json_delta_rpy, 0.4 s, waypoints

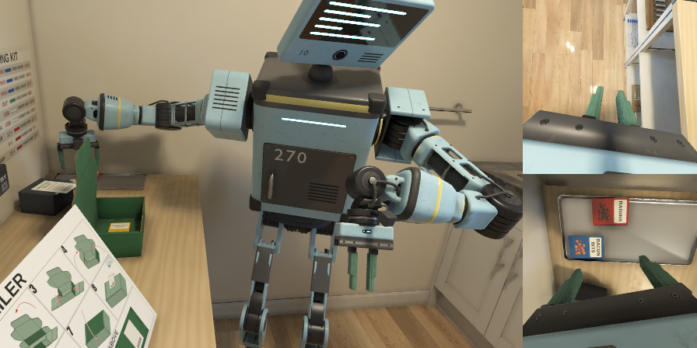R -26 -806 102, -14 -7 -99, -58 81 2, 100. L 471 140 141, 50 7 -86, 14 -99 0, 24. Base. Camera 1122 -11 599, -93 -11 -36, -15 98 9

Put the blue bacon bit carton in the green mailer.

{"right": {"position": {"x": 9.2, "y": -61.1, "z": -6.5}, "rotation": {"roll": -2.9, "pitch": 1.4, "yaw": -12.3}}, "left": {"position": {"x": 0.1, "y": 0.0, "z": -0.1}}, "base": {"forward": 0.0, "left": -0.1, "turn_left": 0.0}}
